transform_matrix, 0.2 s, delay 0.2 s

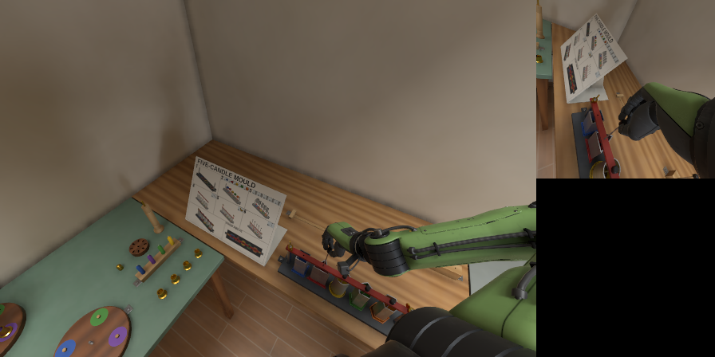R 352 -316 1012, 6 3 -100, 99 -14 6, 5, tips 15 38 124, 24 58 125, 6 58 125, -10 38 59. Base. Camera 127 -31 1598, 67 -27 -69, -37 -93 0
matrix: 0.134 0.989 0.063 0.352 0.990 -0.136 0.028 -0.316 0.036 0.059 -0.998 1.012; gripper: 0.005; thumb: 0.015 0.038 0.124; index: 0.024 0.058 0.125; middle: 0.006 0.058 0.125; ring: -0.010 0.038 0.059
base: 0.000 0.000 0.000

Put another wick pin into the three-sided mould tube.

matrix: 0.136 0.989 0.064 0.352 0.990 -0.138 0.026 -0.316 0.034 0.060 -0.998 1.005; gripper: 0.000; thumb: 0.016 0.050 0.120; index: 0.022 0.051 0.122; middle: 0.006 0.052 0.123
